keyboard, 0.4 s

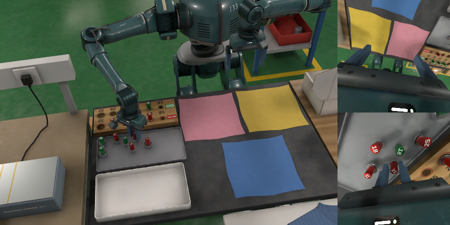R -214 1054 909, 0 100 1, -86 -1 51, 25. L 215 783 984, 0 100 0, -99 0 -15, 110. Base. Camera 1097, -5 72 70, 100 7 0

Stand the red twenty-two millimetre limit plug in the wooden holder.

R> x8
